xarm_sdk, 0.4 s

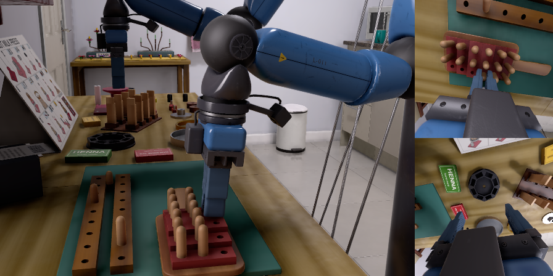R 581 -262 166, 0 0 -100, 0 -100 0, 94. L 453 292 60, 9 0 -100, -2 -100 0, 11. Base. Camera 569 869 316, -18 -95 -26, -98 18 0
right.set_servo_cartesian([581.3, -261.7, 165.7, -180.0, 0.0, 0.0])
right.set_gripper_position(850)
left.set_servo_cartesian([453.3, 291.8, 60.4, 179.8, -5.2, -1.1])
left.set_gripper_position(101)
base.move(0.0, 0.0, 0.0)

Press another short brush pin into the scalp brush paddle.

right.set_servo_cartesian([582.2, -261.1, 165.9, -180.0, 0.0, 0.0])
left.set_servo_cartesian([454.8, 292.6, 65.0, 179.9, -4.9, -1.1])
left.set_gripper_position(1)
base.move(0.0, 0.1, 0.0)
